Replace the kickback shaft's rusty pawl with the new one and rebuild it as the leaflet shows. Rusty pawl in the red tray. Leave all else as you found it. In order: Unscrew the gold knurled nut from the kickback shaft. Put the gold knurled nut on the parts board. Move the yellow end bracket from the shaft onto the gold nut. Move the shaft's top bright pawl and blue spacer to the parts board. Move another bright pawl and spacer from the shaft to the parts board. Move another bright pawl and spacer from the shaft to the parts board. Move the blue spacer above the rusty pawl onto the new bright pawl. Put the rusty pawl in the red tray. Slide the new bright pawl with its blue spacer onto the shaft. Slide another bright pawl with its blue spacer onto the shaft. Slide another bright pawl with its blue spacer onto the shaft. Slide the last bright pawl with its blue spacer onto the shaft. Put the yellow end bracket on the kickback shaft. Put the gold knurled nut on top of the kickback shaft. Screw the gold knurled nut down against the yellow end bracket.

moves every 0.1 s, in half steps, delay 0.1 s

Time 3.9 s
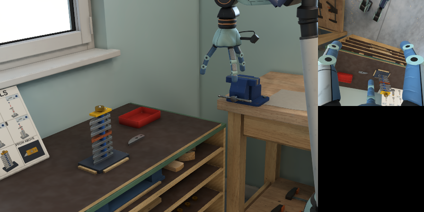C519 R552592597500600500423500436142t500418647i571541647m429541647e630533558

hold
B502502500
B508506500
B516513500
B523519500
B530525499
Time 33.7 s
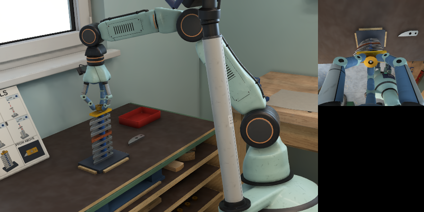C519 R441621606500600500590500544027t500478646i517512646m480511645e525549583

R500498500499388501500t500512495i486489492m516492492
R501498499499388501500m517492492
R501498499500388500500m516492492
R500498500500390500500
R500498500499388501500
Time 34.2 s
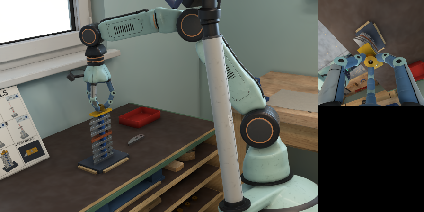C519 R441621606500600500499500600027t500478646i518511646m481511645e525549583

R501498499499390501500
R501498499500390500500
R501498499500390500500
R501498499500388500500
R501498501500388500500
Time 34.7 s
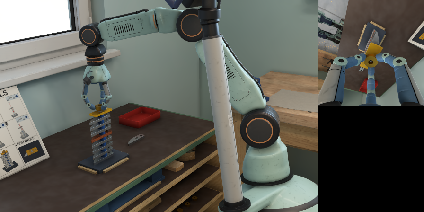C519 R441621606500600500419500559027t500478646i518511646m481511645e525549583

R501498501500388500500
R503498500500388500500
R503498500500388500500i486488492
R501498501500390500500
R501498501500390500500
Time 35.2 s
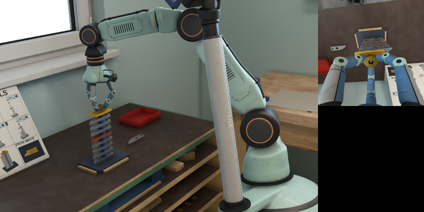C519 R441621606500600500412500452027t500479646i518511646m481511645e525549583

R501498501500390500500
R501498501500390500500
R501498501500388500500
R501498501500390500500
R501498501500388500500
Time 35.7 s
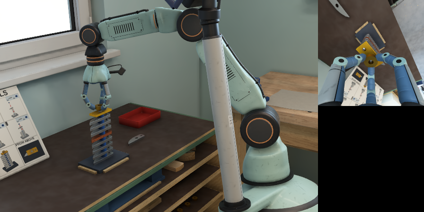C519 R441620606500600500497500400027t500479646i518511646m481511645e525549583

R501498501500390500500
R501498501500392500500
R501498501500400500500t500506498i493494496m508495497
R500498500500418500500t500501500i500500501m501500500
R499498501500446500500t500498500i502501500m498501500
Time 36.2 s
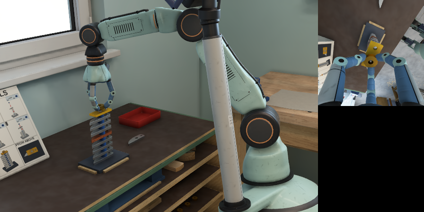C519 R442620606500600500581500441028t500478646i518511646m481511646e525549583

R499500501500476500500t500497500i503501500m498502500
hold
hold
R500500500500500500500
R501500499500514500500t500499500i502501500m499500500
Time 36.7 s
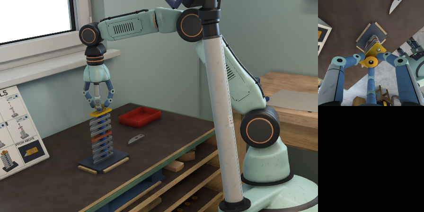C519 R441620606500600500590500456034t500475646i521512646m479513646e525549583

R501500499500540500500
R500500500500568500500t500498500i502501500m498501500
R500500500500592500500
R500500500500604500500
R500500500500608500500
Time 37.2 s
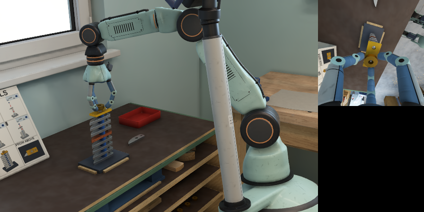C519 R442620606500600500544500410038t500473646i523513646m477514646e525549583

R500500500500610500500
R500500500500610500500
R500500500501608499500
R500500500501606499500
R500500500500608500500
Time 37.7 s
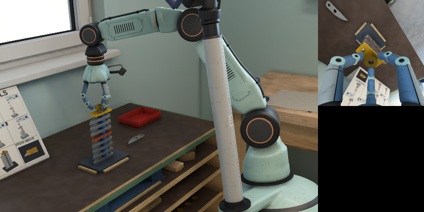C519 R442620606500600501447501415038t500473646i523513646m476514646e525549583

R500500500500610500500
R500500500500610500500
R500500500500608500500
R500500500500610500500
R500500500500608500500
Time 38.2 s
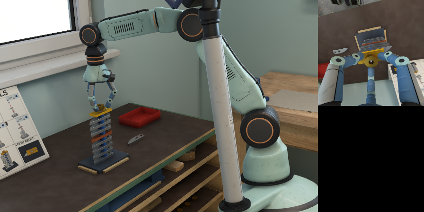C519 R442620606500600500400500500038t500473646i523513646m476514646e525549583

R500500500500608500500
R500500500500608500500
R500500500500606500500
R500500500500610500500
R500500500500608500500
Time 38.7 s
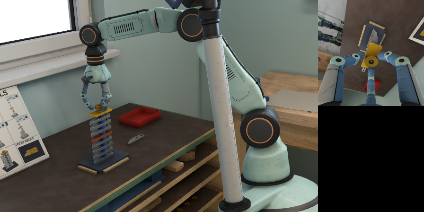C519 R442620606500600500438500579038t500473646i523513646m476514646e525549583

R500500500500610500500
R500500500500610500500
R500500500501606499500
R500500500501608499500
R500500500500608500500
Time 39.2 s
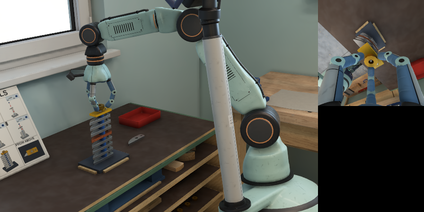C519 R441620606500600500544500590038t500473646i523513646m476514646e525549583

R500500500500608500500t500504500i496498500m503498500
R501500501500610500500
R500500500501598499500t500504500i496498500
R500500500501582499500t500504500i496498500m503498500
Rt500502500i496498500m503498501
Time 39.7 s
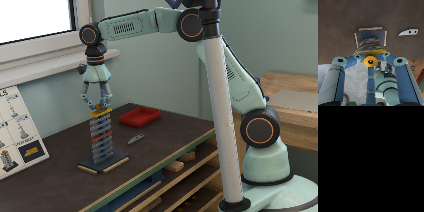C519 R442620606500600500597500525031t500476646i520512647m479512646e525549583

R500500500500484500500t500501500i499500500m499500500
R500500500500438500500t500505498i493496497m506496498
R500500500499408501500t500511495i487492493m513493493
R500500500499394501500t500513494i485489491m515492492
R500500500500392500500t500514494i484488491m516492492
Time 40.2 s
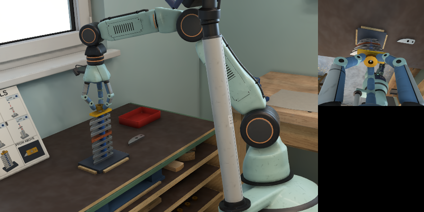C519 R441620607500600500573500569027t500478646i517512646m481511645e525549583

R500498500500392500500i485488491
R500498500499394501500
R501498499499394501500
R501498499500392500500
R500498500500392500500
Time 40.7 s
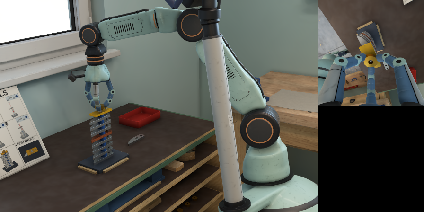C519 R441620606500600500481500598026t500478646i517512646m482511645e525549583

R500498500500392500500i486487491m514491492
R501498499500392500500
R501498499500392500500
R503498500499392501500
R503498500499392501500
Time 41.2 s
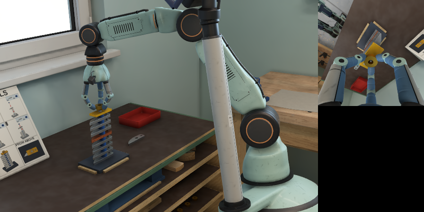C519 R441620606500600500407500535026t500478646i517511646m482511645e525549583

R503498500500392500500
R501498501500392500500
R501498501500390500500i486486491m514491493
R501498501500392500500
R501498501500392500500
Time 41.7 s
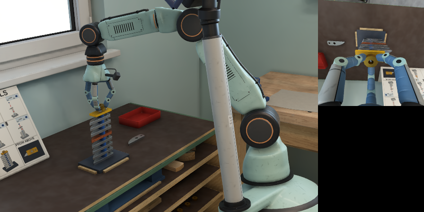C519 R441620606500600500414500448026t500479646i518511646m482511645e525549583

R501500501500390500500
R501500501500394500500
R501500501500392500500
R501500501500394500500
R501498501500392500500
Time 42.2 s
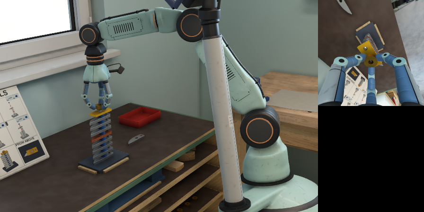C519 R441620606500600500499500400026t500478646i518511646m482512645e525549583

R501498501500392500500m513490493
R501500501500392503500
R500500500500400503500
R500498500500420500500
R499498501500446500500
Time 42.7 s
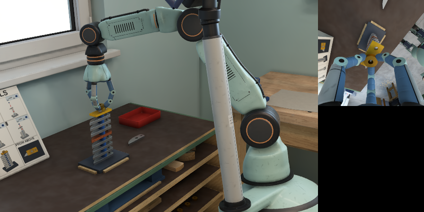C519 R442620606500600500585500447026t500478646i518510646m482511645e525549583

R499498501
R501496501500494500500
R500494500
Rt500509496i491490495m507493497
R500498500
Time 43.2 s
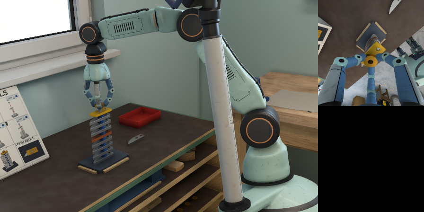C519 R441619606500600500590500457027t500478646i518510646m482511645e525549583

Rt500510496
Rm507494496
hold
R499490501
R500474500
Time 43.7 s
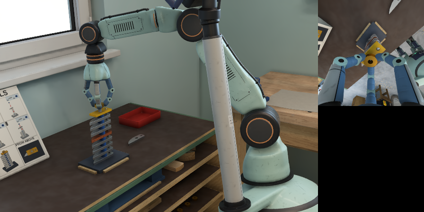C519 R441618606500600500590500456027t500477646i518510646m482511645e525549583

R503464497500506500500t500512495i490490494m508493496
R510464494500518500500i491490495m506494497
R522474483500538500500i490490494m507493496
R539492471500564500500t500513494i489489493m509492495
R547508463501584499500t500514494i487488492m511491494
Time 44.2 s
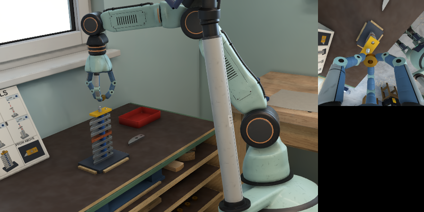C519 R445611604500600500579500439027t500477646i518510646m482510645e528547582

R552516462501594499500t500515493i486487491m512490493
R547522463500596500500
R543528467499598499500i487487492
R534538475499596499500
R525548480499596499500
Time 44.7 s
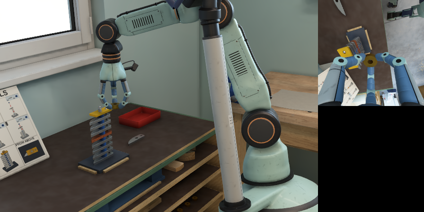C519 R457617594500600500504500400026t500477646i518509646m482510645e541540578

R519554486500596500500
R512560489500596500500
R507566493500596500500
R507570496500596500500m511491494
R507568496500594500500
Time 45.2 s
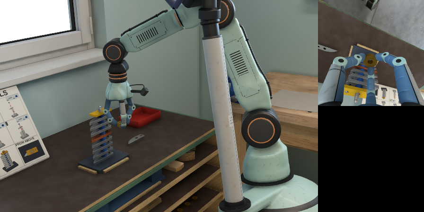C519 R461635591500600500419500441026t500477646i518509646m482510645e541540578

R506568495500598500500
R506568495500596500500
R507568496500598500500
R507568496500596500500
R506570495500594500500i486488492m510490494
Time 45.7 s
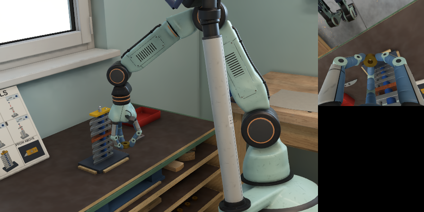C519 R463654590500600500404500528026t500477646i518509646m482510645e535543579

R504572496500574500500
R503570497500542500500
R501558499500516500500
R500540500
R500520500501500501500t500508497i493494497m505495498
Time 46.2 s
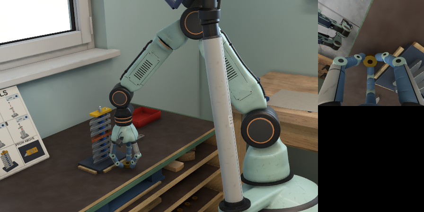C519 R464671589501600500420501561026t500477646i518509646m482509645e526548581

R503508500t500501500i499500500m501500500
Rt500498500i502501500m498501500
R501502499t500496500i504501500m497502500
Rt500495500i504501500m496501500
Rt500497500i503501500m497501500
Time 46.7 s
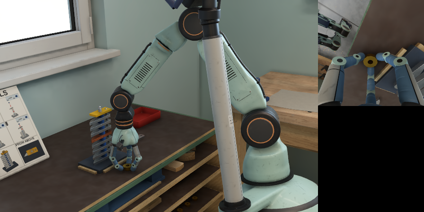C519 R464672589500600500420500561034t500473647i521511646m479512645e526548581

Ri503502500m498501500
R500492500t500491500i510507500m490506501
R500476500m490506501
R497452503t500492500m492506501
R493426507m496503500
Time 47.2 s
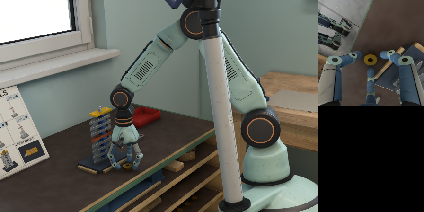C519 R464667589500600500420500561056t500463647i531518646m469517646e529546580

R487410512
R482406516
R478406517
R475404520
R475406520
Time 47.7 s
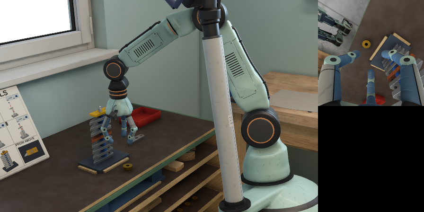C519 R459641593500600500420500561059t500462647i532518646m467519646e537542579

R475404520
R472410522
R464418529
R453436537
R442456546
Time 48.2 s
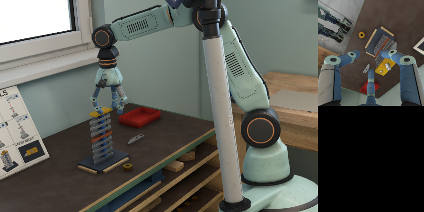C519 R451619600500600500420500561059t500462647i532518646m467519646e536542579

R444478545
R457494536500500500500
R473502521
hold
hold
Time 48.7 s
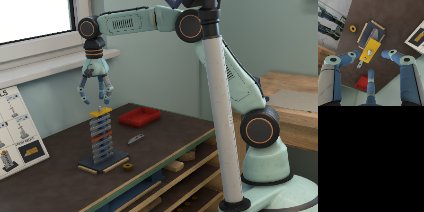C519 R440615608500600500420500561059t500462647i532518646m467519646e524550584

R500500500
hold
R499506501
R500518500
R500532500
R500546500
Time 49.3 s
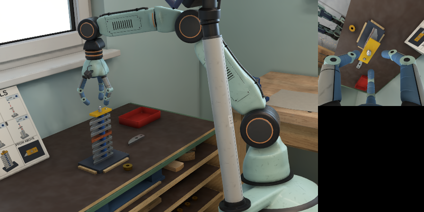C519 R440618608500600500420500561059t500462647i532518646m467519646e524550584

R500544500t500505500i496498500m504498500
R500532500
R500516500t500505500
Rt500505500i496498500m504498500
Rt500505500i496498500m504498500
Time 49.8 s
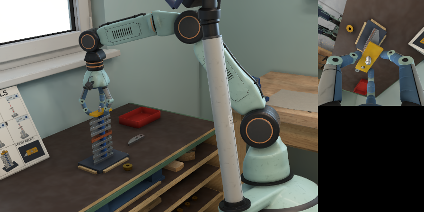C519 R440626608500600500420500561050t500467647i529517646m471517646e523551584

Rt500501500m504498500
Rt500499499i501500500m504497500
Rm504497500
Rm504497500
Rm501499500
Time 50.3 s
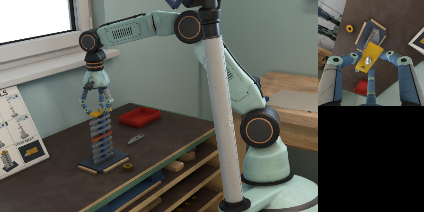C519 R440626608500600500420500561046t500467646i528516646m476515647e523551584

Rt500504499i496497499m503497498
Rt500507499i491495498m507495497
Rt500510497i488493496m510493495
Ri491494497m508494497
Rt500511497m507493497
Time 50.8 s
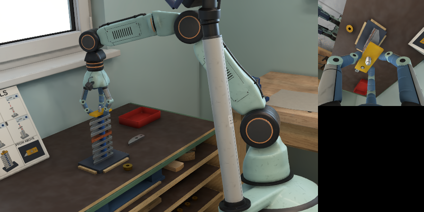C519 R440626608500600500420500561038t500468646i521514645m480513645e523551584

R500498500i497494499m505493498
R500496500t500510498i498494499m504492498
R500494500i498493498
R500492500
R500488500
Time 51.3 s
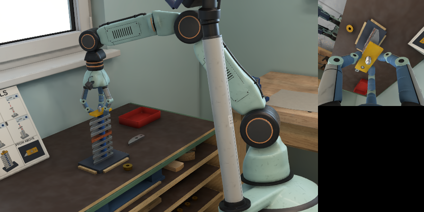C519 R440625609500600500420500561037t500468647i521513645m481513645e523551584

R500482500m503491497
R500476500i494495498m507494497
R501468499
R501464499
R500464500
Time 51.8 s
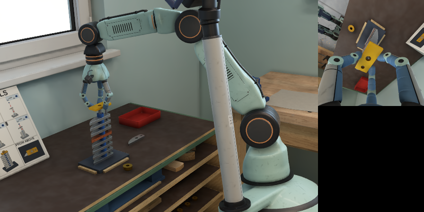C519 R440619608500600500420500561036t500468647i519513645m483513645e524550584

R500474500
Rm504493497
hold
hold
R512502492i497494498m503492498
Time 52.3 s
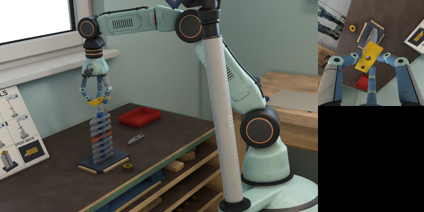C519 R440615608500600500420500561035t500468647i519513645m483513645e524550584

R528506480
R544518466
R553538458497500500500
R549562462
R541582471497502500500
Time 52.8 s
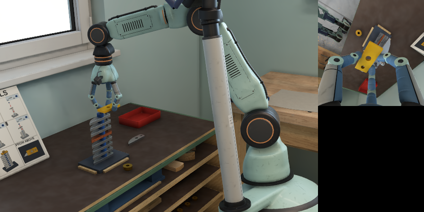C519 R451623600500600499420500561035t500468647i519513645m483513645e534544580

R534594475
R533596476499500501500
R531594478499500501500
R531596478i498494498m503491497
R528596480497500500500
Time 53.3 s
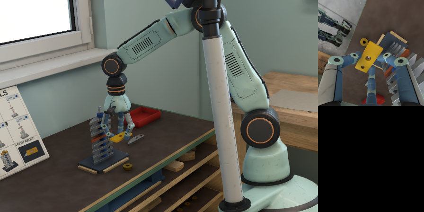C519 R459647594499600498421500561035t500468647i519513645m483513645e536543580

R522590483
R515578490i496496498m505495497
R504556496
R500536500
R500524500
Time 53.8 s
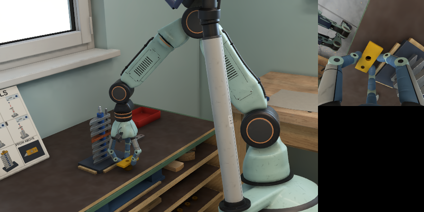C519 R463668591499600497421501561035t500468647i518513645m483513645e528547582

hold
R500502500
hold
Rt500509497i497495498m504492498
R500502500t500507498i497496498m503494498
Rt500502499i499499499m501498499
R500500500t500499500i501501500m499501500
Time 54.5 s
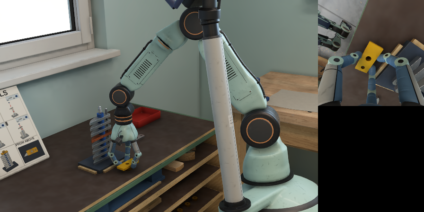C519 R463670591499600497421501561035t500468647i518514644m483514645e527548582

Rt500497500i503502500m497502500
Rt500495500i505502500m496502500
Rt500493500i511504501m486505501
Rt500497500i510503502
Rt500501500i508502502m491502502
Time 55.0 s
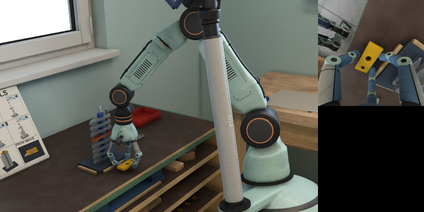C519 R463670591499600497421501561051t500461647i526517645m475517645e527548582

R500496500m496500501
R500480500
R499460501m499500500
R490430506i501501500
R481408512499500499500
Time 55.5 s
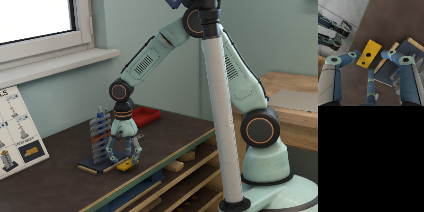C519 R462661592499600497421501561057t500463647i531518647m468518647e531545581

R476398516499500496500
R473396518499500496500
R472392520499500496500
R472394520499500496500
R466396522499500496500
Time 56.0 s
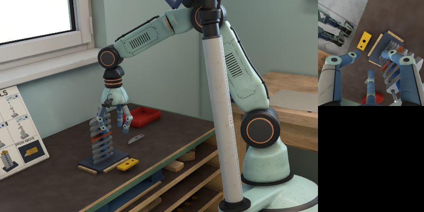C519 R455632596502600496421504561058t500463647i532519647m468519647e535543580

R459408526499500496500
R444426536500500494500
R435452544500500494500
R441478539499500496500
R456494529
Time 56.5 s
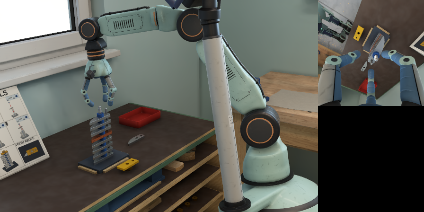C519 R442615605506600495421508561058t500463647i532519647m468519647e522552584

R478502517
hold
hold
hold
R499514499
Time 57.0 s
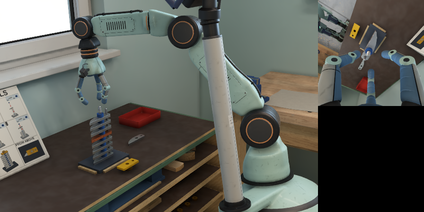C519 R439615608506600495421508561058t500463647i532519647m468519647e518555585

R499530499
R499554501
R499568501
R500562500
R500542500
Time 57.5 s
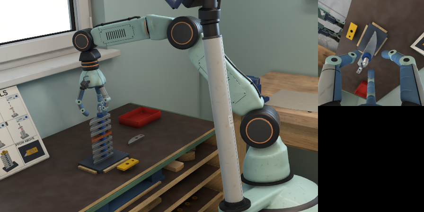C519 R439629608506600495421508561058t500463647i532519647m468519647e518556586

R500520500
hold
hold
R500500500t500506500i496497500m504497500
hold
Rt500506500i496497500m504497500
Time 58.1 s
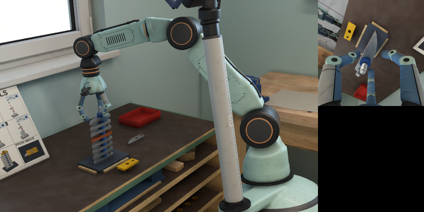C519 R439631608506600495421508561053t500466647i530518647m470517647e517556586

Rt500501500i496497500m505498500
Ri496498500m505498500
Ri496498500m505498500
Ri496498500m504497500
Ri496498500m504497500
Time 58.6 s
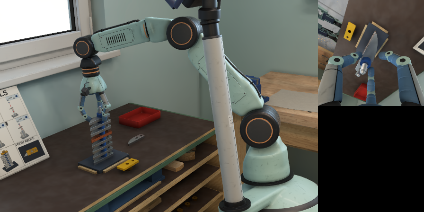C519 R439631608506600495421508561043t500468647i524514647m476514647e517556586

Ri496497500m504497500
Ri496497500m505497500
Ri496497500m505497500
Ri495498500m505497500
Ri495498500m505497500
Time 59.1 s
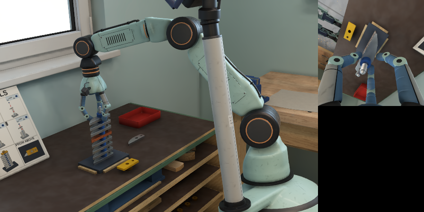C519 R439631608506600495421508561033t500468647i519510647m482510647e517556586

Ri495498500m500500499
Ri495497500m499500499
Ri495497500
Ri495497500
Rt500508498i493496496m507496497
